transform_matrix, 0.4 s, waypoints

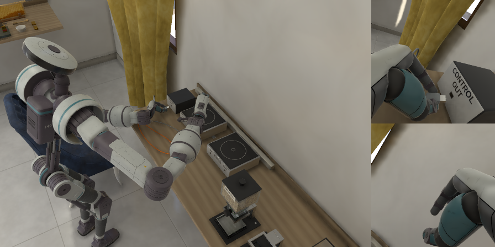R 723 -390 290, 69 42 -59, 57 17 80, 16, tips 21 32 153, 23 83 155, 9 54 93. L 705 -60 41, 81 -24 -53, -28 -96 0, 0, tips 16 -44 152, 24 -73 155, 9 -56 79. Base. Camera -425 -1346 1561, 52 49 -70, 69 -72 0
right matrix: -0.436 0.574 0.693 0.723 0.892 0.174 0.417 -0.390 0.119 0.800 -0.588 0.290; gripper: 0.016; thumb: 0.021 0.032 0.153; index: 0.023 0.083 0.155; middle: 0.009 0.054 0.093
left matrix: 0.511 -0.282 0.812 0.705 -0.150 -0.959 -0.239 -0.060 0.847 0.000 -0.532 0.041; gripper: 0.000; thumb: 0.016 -0.044 0.152; index: 0.024 -0.073 0.155; middle: 0.009 -0.056 0.079
base: 0.000 0.000 0.000

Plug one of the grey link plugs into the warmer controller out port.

right matrix: -0.436 0.574 0.693 0.723 0.892 0.174 0.417 -0.389 0.119 0.800 -0.588 0.290; index: 0.022 0.084 0.154; middle: 0.009 0.054 0.092
left matrix: 0.556 -0.257 0.791 0.707 -0.137 -0.966 -0.218 -0.060 0.820 0.013 -0.572 0.042; gripper: 0.001; thumb: 0.025 -0.077 0.139; index: 0.030 -0.040 0.140
